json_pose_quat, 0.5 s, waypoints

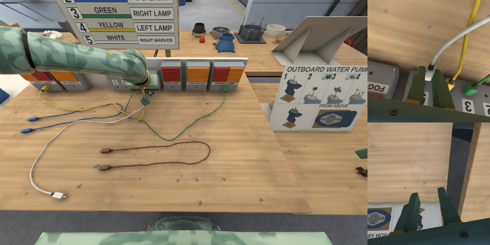R 323 -468 126, 14 3 -99, -20 98 0, 30. L 651 150 43, 50 0 -86, 0 100 0, 13. Base. Head 0 53. Camera 192 0 426, 60 0 -80, 0 -100 0
{"right": {"position": [0.323, -0.468, 0.126], "rotation": [0.072, -0.101, 0.992, 0.005], "gripper": 0.030}, "left": {"position": [0.651, 0.150, 0.043], "rotation": [0.260, 0.000, 0.965, 0.000], "gripper": 0.013}, "base": [0.000, 0.000, 0.000], "head": [-0.001, 0.931]}

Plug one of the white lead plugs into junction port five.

{"left": {"gripper": 0.000}}
